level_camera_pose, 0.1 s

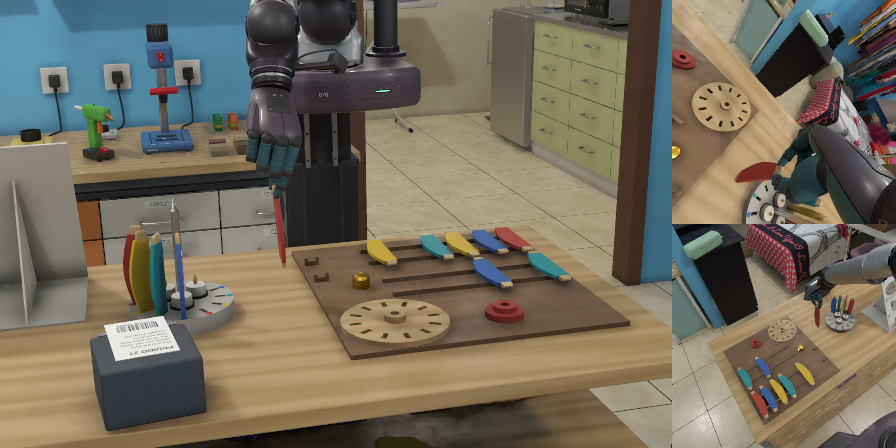R -96 362 1330, -20 98 7, 25 12 -96, 4, tips 15 32 124, 16 59 126, 7 44 65, -10 42 58, -22 41 52. Base. Camera 561, -1 30 95, 100 3 0
R476591582480598507525512404004t500500500i500500500m500500500r500500500l500500500 B500500500

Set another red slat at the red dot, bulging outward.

R457590574480598491555503417000t501507498i501493498r500499501
